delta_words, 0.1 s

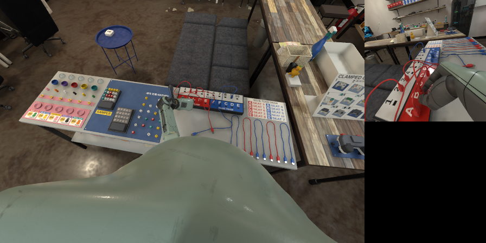R 39 862 628, 8 73 68, 98 8 -20, 1, tips 20 42 149, 22 70 151, 9 54 76, -13 51 68. Base. Camera 921, 0 88 47, 100 0 0

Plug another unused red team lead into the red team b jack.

R left 4 down 2 away 1 tipnear 1 cw 2 close 1t501513496i502484494m500500500r500500501 B500500500
